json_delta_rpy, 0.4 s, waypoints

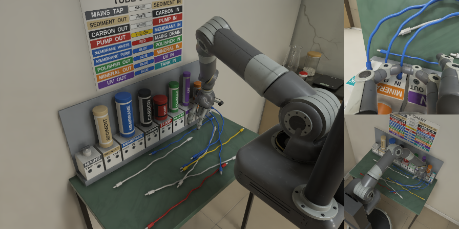R 672 -266 936, 16 -15 -98, -17 97 -17, 0, tips 0 -12 159, 30 96 175, 0 9 160, -30 95 176. Base. Camera -139 623 1715, 65 -53 -55, -63 -78 0

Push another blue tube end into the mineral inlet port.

{"arm": {"position": {"x": -0.7, "y": 0.6, "z": -0.1}, "rotation": {"roll": 0.0, "pitch": 0.0, "yaw": 0.1}, "thumb": {"thumb_x": 0.0, "thumb_y": 2.1, "thumb_z": -3.9}, "index": {"index_x": 0.0, "index_y": 16.9, "index_z": -9.2}, "middle": {"middle_x": 0.0, "middle_y": -4.0, "middle_z": -4.0}, "ring": {"ring_x": 0.0, "ring_y": 19.2, "ring_z": -11.0}}}
